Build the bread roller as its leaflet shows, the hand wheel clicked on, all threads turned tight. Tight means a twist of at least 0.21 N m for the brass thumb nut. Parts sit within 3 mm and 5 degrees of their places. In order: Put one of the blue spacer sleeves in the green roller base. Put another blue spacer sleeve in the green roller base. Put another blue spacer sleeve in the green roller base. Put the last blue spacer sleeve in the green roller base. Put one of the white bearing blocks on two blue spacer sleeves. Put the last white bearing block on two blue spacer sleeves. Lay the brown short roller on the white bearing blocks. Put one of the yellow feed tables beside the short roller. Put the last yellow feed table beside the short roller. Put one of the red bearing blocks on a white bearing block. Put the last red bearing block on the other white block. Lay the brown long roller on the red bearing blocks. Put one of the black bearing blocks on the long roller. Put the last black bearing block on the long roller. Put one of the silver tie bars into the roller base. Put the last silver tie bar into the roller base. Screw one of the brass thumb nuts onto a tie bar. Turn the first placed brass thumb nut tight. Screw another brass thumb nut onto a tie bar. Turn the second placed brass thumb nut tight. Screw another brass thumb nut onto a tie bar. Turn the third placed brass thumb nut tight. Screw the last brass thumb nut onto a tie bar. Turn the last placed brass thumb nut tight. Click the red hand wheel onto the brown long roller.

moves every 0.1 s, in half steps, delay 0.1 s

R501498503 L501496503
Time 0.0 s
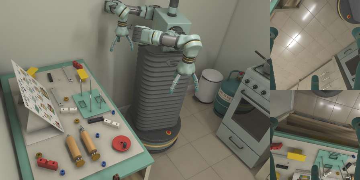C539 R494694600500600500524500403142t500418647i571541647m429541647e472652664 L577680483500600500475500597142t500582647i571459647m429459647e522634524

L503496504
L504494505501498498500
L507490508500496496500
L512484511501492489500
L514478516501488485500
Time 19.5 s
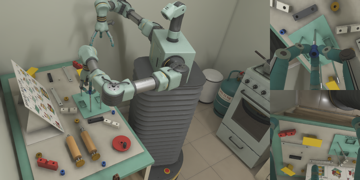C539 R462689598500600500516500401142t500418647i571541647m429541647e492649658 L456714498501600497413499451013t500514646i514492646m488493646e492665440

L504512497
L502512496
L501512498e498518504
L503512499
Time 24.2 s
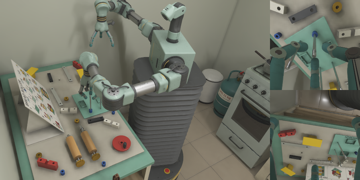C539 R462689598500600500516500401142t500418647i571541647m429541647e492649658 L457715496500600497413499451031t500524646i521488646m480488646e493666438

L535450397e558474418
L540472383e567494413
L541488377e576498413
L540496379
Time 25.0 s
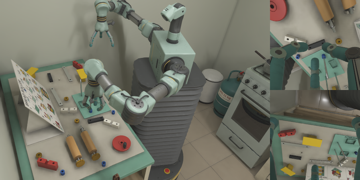C539 R462689598500600500516500401142t500418647i571541647m429541647e492650658 L469709457500600498413499451031t500524646i521488646m480488646e522662409

L540526383
L539536385500500500500
L536546390
L535556394
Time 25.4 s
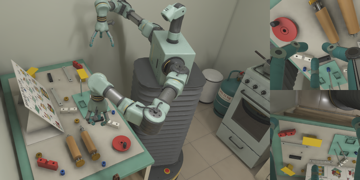C539 R462689598500600500516500401142t500418647i571541647m429541647e492650658 L477715434500600499413500451031t500524646i521488646m480488646e538665400

L534566398
L534570403
L531574410
L526572423502500501500
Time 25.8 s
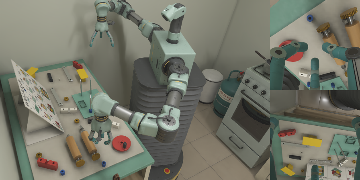C539 R462689598500600500516500401142t500418647i571541647m429541647e492650658 L482726418500600499413500451031t500524646i521488646m480488646e550669396

L519566451
L509552478
L504530497
L501512503
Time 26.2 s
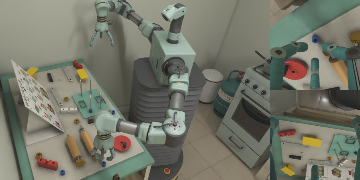C539 R462689598500600500516500401142t500418647i571541647m429541647e492650658 L485739409500600500413501451031t500524646i521488646m480488646e554673396

hold
hold
hold
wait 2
L502496505
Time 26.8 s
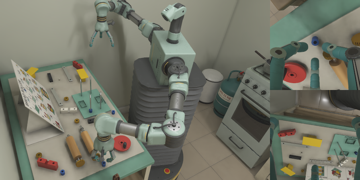C539 R462689598500600500516500401142t500418647i571541647m429541647e492650658 L485739409500600500413500451031t500524646i521488646m480488646e554673396

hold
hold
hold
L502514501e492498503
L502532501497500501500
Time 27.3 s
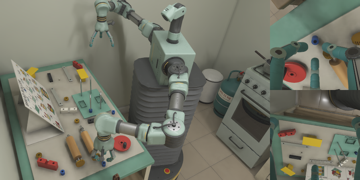C539 R462689598500600500516500401142t500418647i571541647m429541647e492649658 L485739410500600500413500451031t500524646i521488646m480488646e554673396

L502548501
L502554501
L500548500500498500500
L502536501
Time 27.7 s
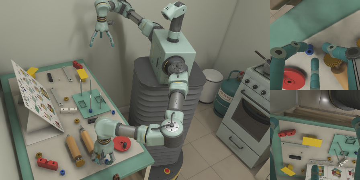C539 R462689598500600500516500401142t500418647i571541647m429541647e492649658 L484749410500600499413500451031t500524646i521488646m480488646e552675396

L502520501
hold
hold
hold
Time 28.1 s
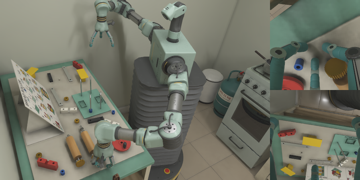C539 R462689598500600500516500401142t500418647i571541647m429541647e492649658 L485752410500600499413500450031t500524646i521488646m480488646e552676397

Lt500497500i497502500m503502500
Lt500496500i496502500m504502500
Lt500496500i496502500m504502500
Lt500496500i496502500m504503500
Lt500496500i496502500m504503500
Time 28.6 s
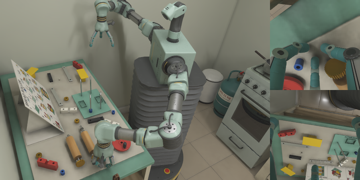C539 R462689598500600500516500401142t500418647i571541647m429541647e492649658 L484752410500600499413500450023t500520646i517490646m483490647e552676397

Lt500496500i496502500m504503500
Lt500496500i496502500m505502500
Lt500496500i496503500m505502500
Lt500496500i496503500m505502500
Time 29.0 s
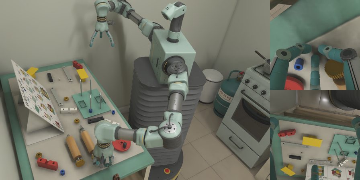C539 R462689598500600500516500401142t500418647i571541647m429541647e492649658 L484752410500600499413500450013t500515646i513492647m488493647e552676397

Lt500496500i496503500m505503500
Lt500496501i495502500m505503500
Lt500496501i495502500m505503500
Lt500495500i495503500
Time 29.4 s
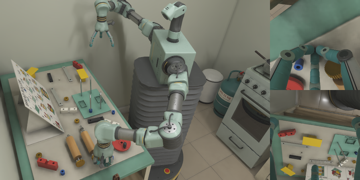C539 R462689598500600500516500401142t500418647i571541647m429541647e492649658 L484752410500600499413500450002t500510647i508495647m494496647e552676397

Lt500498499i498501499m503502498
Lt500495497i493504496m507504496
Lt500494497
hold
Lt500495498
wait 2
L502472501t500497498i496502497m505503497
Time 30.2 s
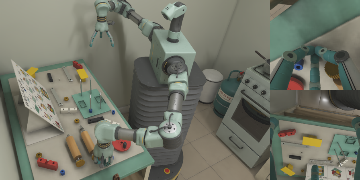C539 R462689598500600500516500401142t500418647i571541647m429541647e492649658 L484752410500600499413500450000t500508647i507496647m494496648e552676397

L506448505t500505500i503498499m497498499
L526432524t500513500i511493500m488493499
L546436546t500515500i513492500m485492499
L554452553
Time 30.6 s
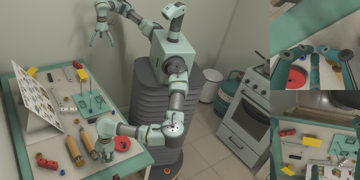C539 R462689598500600500516500401142t500418647i571541647m429541647e492649658 L489741415500600499413500450024t500521647i517490647m483490646e556673396

L547470544
L528486528
hold
hold
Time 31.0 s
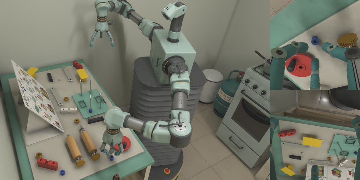C539 R462689598500600500516500401142t500418647i571541647m429541647e492649658 L494739419500600499413499450031t500524647i520488647m479488646e560671395

hold
hold
L502514501502502501500
L503532499
